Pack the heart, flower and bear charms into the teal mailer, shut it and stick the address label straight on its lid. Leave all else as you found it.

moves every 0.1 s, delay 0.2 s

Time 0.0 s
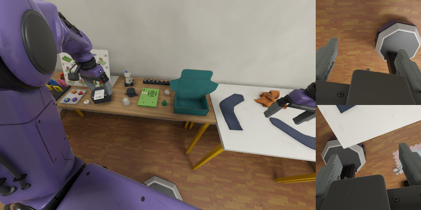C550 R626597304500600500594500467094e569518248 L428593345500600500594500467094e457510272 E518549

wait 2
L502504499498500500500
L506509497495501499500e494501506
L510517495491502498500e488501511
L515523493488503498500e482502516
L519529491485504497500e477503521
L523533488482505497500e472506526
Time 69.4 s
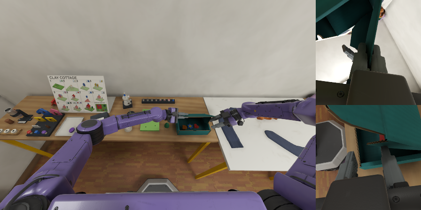C550 R584656330430571502502500600062e611555274 L547651344594529519508430571009e425610295 E499550

R519451504508501486500
R505441506508501484500 L499501499501500500500
R494438507508501483500
R481445509508502482500
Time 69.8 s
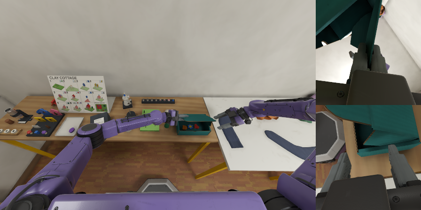C550 R592647331438578508503493600063e609542268 L547652343594528518509426567009e425612294 E499550

R468455511508503482500
R455473512508503482500e448456495
R445488513508503483500
R440500513507503484500
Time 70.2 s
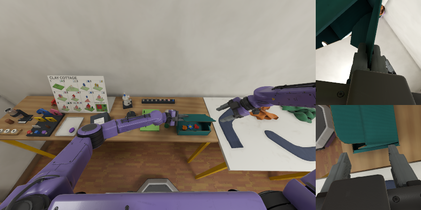C550 R584629334457589517503482598063e596525263 L547652343594528519509426566009e425612294 E499550

R441507510507503486500
R456514500505502490500
R475520490
R490524485
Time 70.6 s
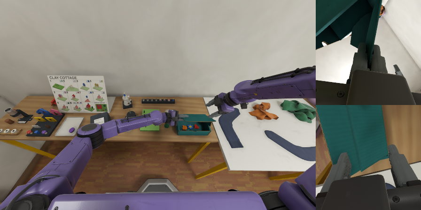C550 R568629338471593524503476597063e580518266 L547652343594528519509426567009e425612294 E499550

R498525486 L501500500
R500527488
R499529491
R499531495
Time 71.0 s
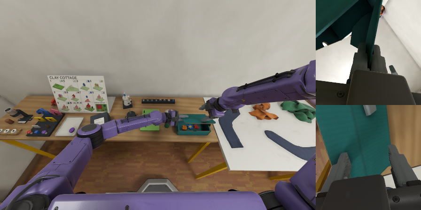C550 R564636334475593526502474596062e580520268 L547653343594528519509425566009e425613294 E499550

R499530500
R500526506
R500524511 L501499500499499499500
R500524512 L501502498504499499500
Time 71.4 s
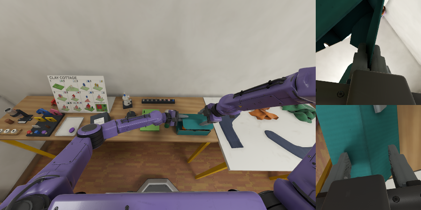C550 R564644333475593526502474597062e584524273 L547653342594528518510425565009e425612294 E499550

R500525510 L500506496510499499500
R501525505 L500510493516500499500
R501524500 L500512490519501499500
R501522497 L501512490519501499500
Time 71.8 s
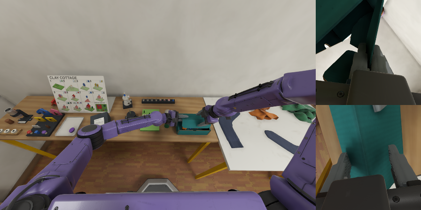C550 R564652336475593525502475597063e585530278 L547654342594526522508421561009e425616291 E499550

R501519496 L500512491517502500500
R501515496 L500510493514502500500
R500512497501500500497 L500507494511502500500
R500509497500500500509
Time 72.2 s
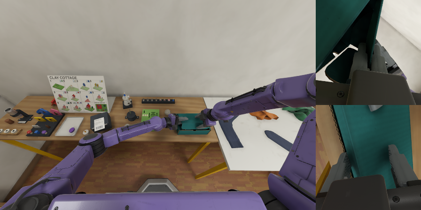C550 R564658335475593525502474597063e588534280 L547657340594521527507411544009e425625285 E499550

L501502497
hold
hold
hold
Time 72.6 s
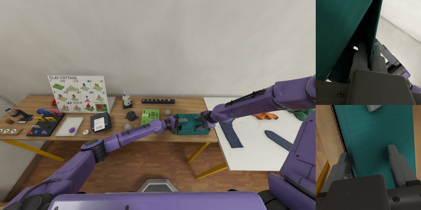C550 R564660334475593527502472596062e589535280 L547659340594519528507408537009e426628282 E499550

hold
hold
hold
hold
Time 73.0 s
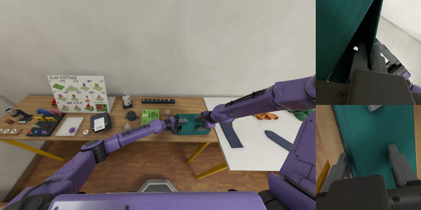C550 R564660334475593527502473596063e589535281 L547659339594519528507407537009e426628282 E499550

R500503500498500500504 L501499499500501500511
R500503501 L498498498
L487496496500501500500
L474492492
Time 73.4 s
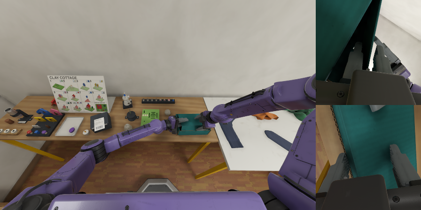C550 R564660334475593526502473596067e588535281 L547659339594519527508407537020e425628283 E499550

L463490490
R500501499499500500518 L459488488
R501501493494501500500 L458487488
R501502487489501500500e481496507 L460488488
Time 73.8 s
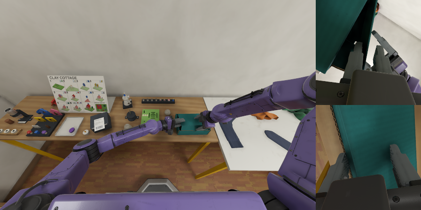C550 R564660334475593526502474597086e588536281 L536655336594519527508407537020e415625282 E499550

R501504486486500500500e477498510 L471491491
R500508489487500501500e479503512 L483495495
R500512493490500501500e486508512
R500515495493500501500e492511511
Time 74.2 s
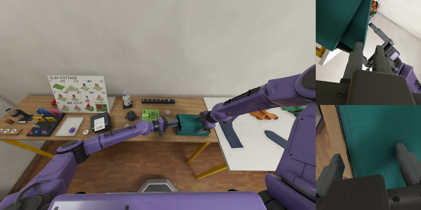C550 R564661331475596516503484599086e583535284 L528653334594519527508407537020e405623279 E499550

R501515496495500500500e497511510
R501514497e500511508
R501512498e501509506
R500509499e501507505
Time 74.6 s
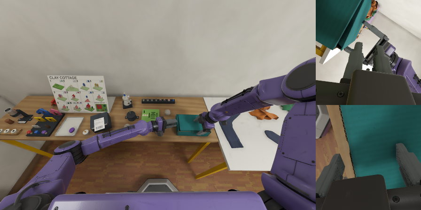C550 R564665330474596510503490599086e581538286 L527653333595519527508407537020e404623279 E499550

R500506500e500505503
Re500504503
hold
hold
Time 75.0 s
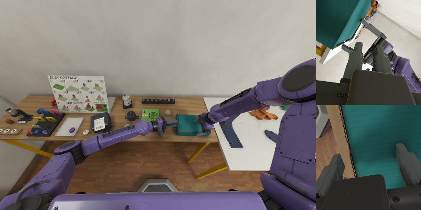C550 R564667330475596511503490599086e582539287 L527653334595519527508407537020e404623279 E499550

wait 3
L501501502
hold
hold
L500501502
hold
hold
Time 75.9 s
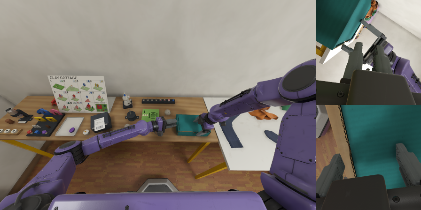C550 R564667330475596511503489599085e582539287 L527653334595519527508407537020e405623279 E499550

hold
R500485499 L501478501
R501465500498500501460 L499457501500500500516
R505448503498500500460e486463476 L489445500499497501500
R512444506499500499460e484464475 L475451496498494502500
R525457514498501496460e485479486 L457471493497489503500
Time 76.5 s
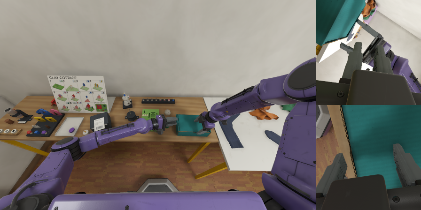C550 R564657330474596509503491600043e580533282 L525641333594519528508408537036e400614283 E499550

R539475524497501494463e491496499 L443493493497486504500
R550490532497502492500e495510511 L434509494496483504500e455472472
R556498535497502491500 L430517495496482504500e456479464
R557501536497502491500 L428519494495481504500e458482459
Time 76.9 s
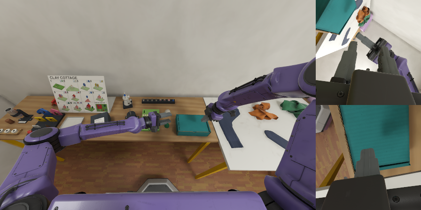C550 R574648336479598508504493600000e577529281 L511637332589523539506409541036e388600282 E499550

R555501533497502491500 L427519492495480505500e462485456
R540500524 L426519491495480505500e466487453
R523500513 L426520492496480505500
L425521492496480505500
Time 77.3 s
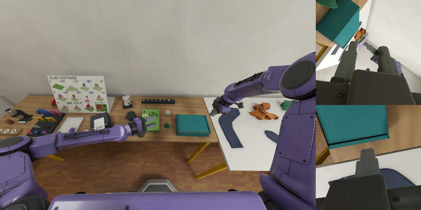C550 R592648346489599504505497600000e577536286 L485643330576531557500412547036e375594269 E499550

L425521491496480506500
L424520491495480506500
L425520491495480506500
L425520491496480505500
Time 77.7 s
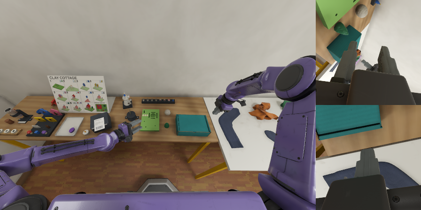C550 R594648347489599504505496600000e577537287 L465649328562537569496413550036e366590253 E499550

L425521491496480505500
L424520490496480505500
L424520490495480505500
L424519490495480505500
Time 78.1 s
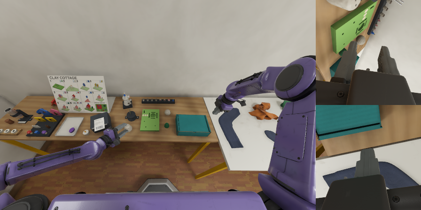C550 R593648347489599504505496600000e577537287 L441655326544543579489415552036e363585239 E499550

L424519490495481505500
L425519489496481505500
L428518490496482505500
L447513492497486504500
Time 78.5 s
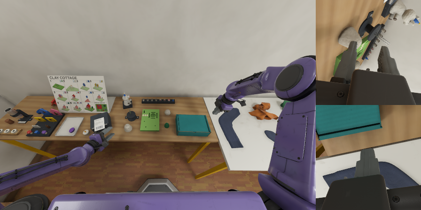C550 R593648347490599504505496600000e577537287 L417661323524549584483417554036e362580229 E499550

hold
L488503498
hold
hold
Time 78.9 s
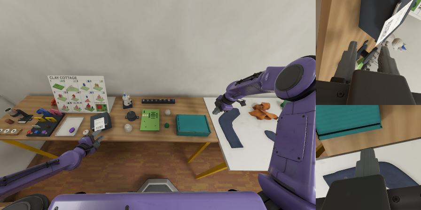C550 R593648347490599504505496600000e577537287 L404664321512552585479418553036e362578225 E499550

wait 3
L500500499
hold
hold
L500499499
hold
